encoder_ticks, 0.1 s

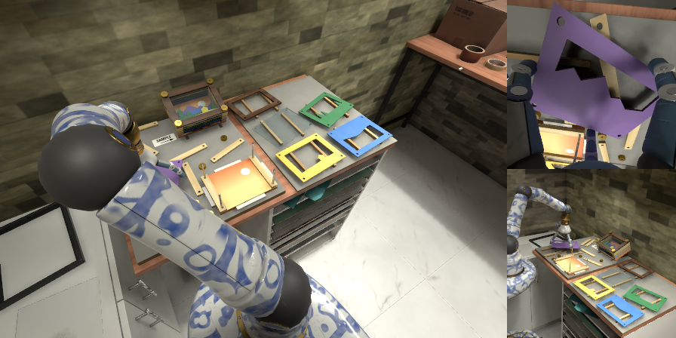R joints -40 39 -46 96 30 64 19, 518 67 60, -9 -1 -100, 83 -56 -7, 142, tips 0 -89 143, 80 45 140, -79 44 141. Torso joints 543. Base. Camera 0 103 663, 50 -40 -77, -63 -78 0
1589,2489,1528,3138,2386,2776,2265,142,0,-89,143,80,45,140,-79,44,141,543,0,0,2048

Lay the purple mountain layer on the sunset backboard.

1580,2457,1502,3148,2369,2796,2298,142,0,-84,145,70,41,145,-69,40,146,544,0,0,2048
